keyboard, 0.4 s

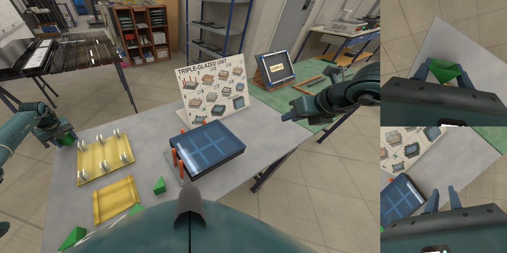R 329 297 337, -1 85 53, 100 1 1, 24. L -588 515 416, -13 98 12, 68 0 74, 58. Base. Head 0 45. Camera 548, 0 71 71, 100 0 0

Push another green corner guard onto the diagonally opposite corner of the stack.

L> d26 r51 s14 e14 x13
